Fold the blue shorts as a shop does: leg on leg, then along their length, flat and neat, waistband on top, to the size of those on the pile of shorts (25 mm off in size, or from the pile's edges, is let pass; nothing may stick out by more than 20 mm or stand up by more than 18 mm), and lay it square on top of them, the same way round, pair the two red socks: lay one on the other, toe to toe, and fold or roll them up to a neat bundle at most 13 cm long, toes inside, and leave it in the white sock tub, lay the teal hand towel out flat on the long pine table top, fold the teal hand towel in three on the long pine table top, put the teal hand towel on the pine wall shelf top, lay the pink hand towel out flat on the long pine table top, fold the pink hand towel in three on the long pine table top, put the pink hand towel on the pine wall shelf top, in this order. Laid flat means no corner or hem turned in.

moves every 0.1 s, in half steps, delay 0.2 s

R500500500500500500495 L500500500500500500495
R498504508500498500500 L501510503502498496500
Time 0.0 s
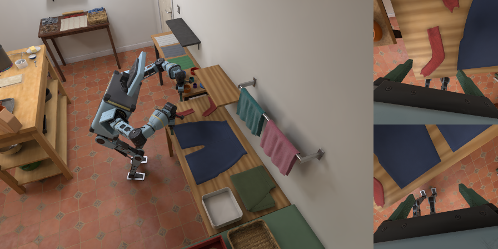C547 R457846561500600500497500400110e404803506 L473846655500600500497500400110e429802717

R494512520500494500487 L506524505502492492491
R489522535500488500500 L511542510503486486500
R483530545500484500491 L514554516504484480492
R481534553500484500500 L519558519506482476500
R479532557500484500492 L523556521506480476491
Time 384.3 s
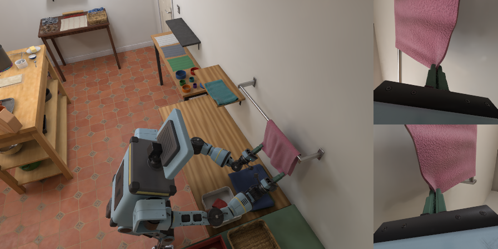C547 R626809435572436525439424479004e520833382 L608811486573436525560577521003e500835508

Le491526486
R498500499 L498502499e489524490
R487492495 L487494495e488524505
R473484491499500502500 L473482491499500502500e486524522
R461472484 L460468486
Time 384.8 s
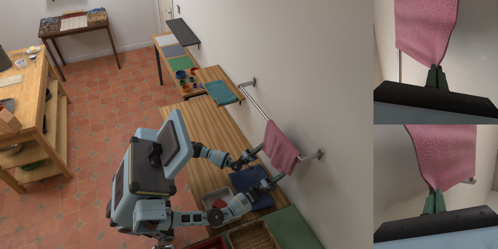C547 R624808434573436525439423479003e520834380 L606810486573436525560577521003e498842507

R452464479499500502500 L452460484499500502500
R451458481497498501500e489514431 L453456487499500502500
R456456484497498501500e491504443 L459452488499500502500
R466452487499500502500 L467448489499500502500
R472450490499500502500 L473450491498500504500
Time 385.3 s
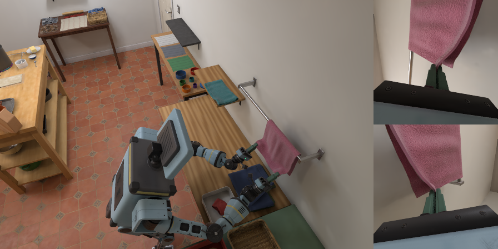C547 R613799430574438526441421480003e518839361 L595799483574438526559579520003e494847514

R477444492499500502500 L478444495
R481440490499500502500 L479440493501500503500
R481436492498500504500 L480436494
R481434492e507468479 L482436495498500504500
R483432493499500502500 L484434496
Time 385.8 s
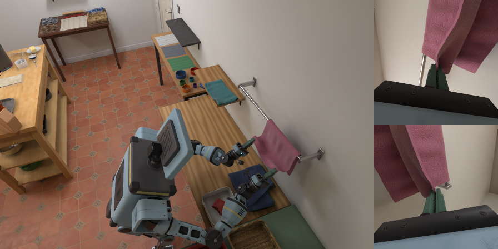C547 R607784427576441526444419481003e518836356 L589784481576440526557580520003e494845515

R486432493499498502500 L484434496498500504500e515468501
R486430493500498504500 L486432497498500504500
R485430494 L487432495498500504500
R487432495499500502500 L487434495
R489434494 L486432497499500502500
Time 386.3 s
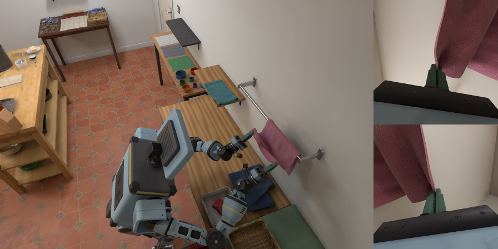C547 R603765426578443527446418481003e520826352 L584765480577443527554582518003e498837514

R488434493 L488434498
R487434495e504452493 L490434497
R488432496e505446498 L490436497
R491432495 L490434497
R493434496500500500500 L491434500501500498500
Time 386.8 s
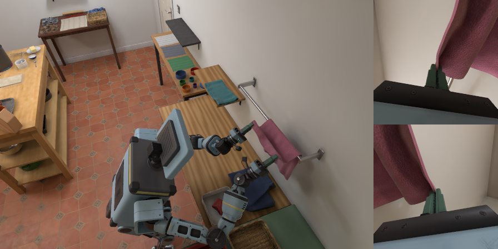C547 R600745424578443527446418482003e521813350 L581745479578443527554582518003e502827512

R490434497501500498500 L490432497e509450496
R490434497 L490434497e508450493
R490432497501500498500 L490432497e506450492
R491432495 L492432498
R491432495501500498500 L489432499501500498500
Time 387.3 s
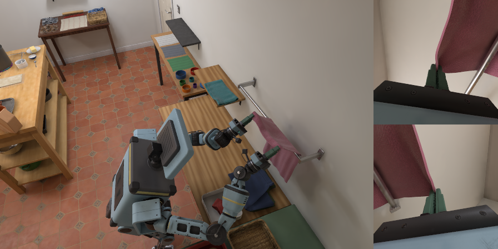C547 R598729423577443527446418481003e522801352 L579729478577442527554582519003e505814510

R489432494 L488434496
R488434496 L490434497
R487434495501500498500 L488432496501500498500
R487434495 L486434497
R487434495502500496500e487454507 L487436495500502496500
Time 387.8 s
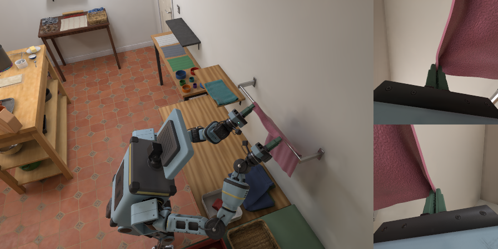C547 R595710422577442527445419481003e520788355 L576710478576441527556581520003e505800506

R485434494503500495500 L486434497
R485436494503500495500 L484434496502500496500
R485436494501500494500 L483434493503500495500
R483434493501500494500 L483434493501500494500
R481434492503500495500 L482434495501500494500
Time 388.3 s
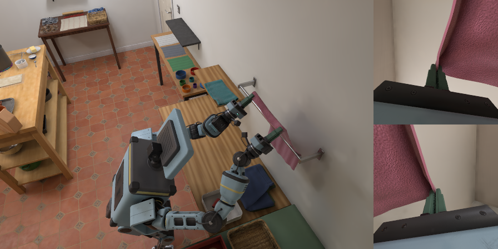C547 R591691421574437526441422480003e518777358 L572691476574437526559578520003e503787502

R481434492503500495500 L482434495503500495500
R480434494 L480436494503500495500
R481436492502500496500 L480436494502500496500
R480436492503500495500 L479434493503500495500
R480436492503500495500 L479434493503500495500
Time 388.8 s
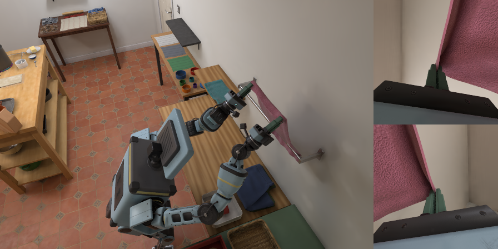C547 R587674419571435525438424479003e513765364 L568675475571434525562575521003e498772497

R479436493501500494500 L479436493501500494500
R479436493501500494500 L477436492
R480438492503500495500 L477438492503500495500
R480448494 L480446494
R486462497502500496500 L486460497502500496500
